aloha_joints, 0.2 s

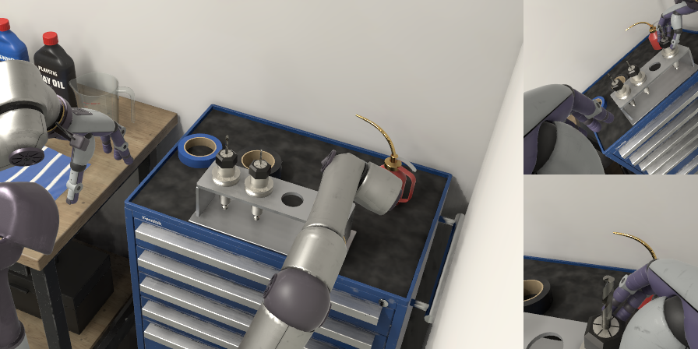R joints -4 28 65 2 42 14, 660 -248 1118, 15 51 -85, 98 -17 7, 53, tips 16 17 137, 26 86 138, 5 86 138, -15 86 134. L joints -67 5 76 -39 93 47, 312 76 1317, 0 0 -100, -99 15 0, 106, tips 17 12 136, 28 -115 137, 5 -116 138, -18 -116 134. Camera -425 -456 2064, 73 25 -64, 36 -93 6
[-1.162, 0.084, 1.330, -0.673, 1.629, 0.819, 1.00, 0.017, 0.012, 0.136, 0.028, -0.115, 0.137, 0.005, -0.116, 0.138, -0.018, -0.116, 0.134, -0.070, 0.480, 1.134, 0.032, 0.730, 0.251, 0.50, 0.016, 0.017, 0.137, 0.026, 0.086, 0.138, 0.005, 0.086, 0.138, -0.015, 0.086, 0.134]

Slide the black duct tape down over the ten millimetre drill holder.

[-1.162, 0.084, 1.330, -0.672, 1.629, 0.819, 1.00, 0.017, 0.012, 0.136, 0.028, -0.115, 0.137, 0.005, -0.116, 0.138, -0.018, -0.116, 0.134, -0.057, 0.481, 1.021, 0.041, 0.845, 0.239, 0.49, 0.016, 0.017, 0.137, 0.026, 0.086, 0.138, 0.005, 0.085, 0.138, -0.015, 0.086, 0.134]
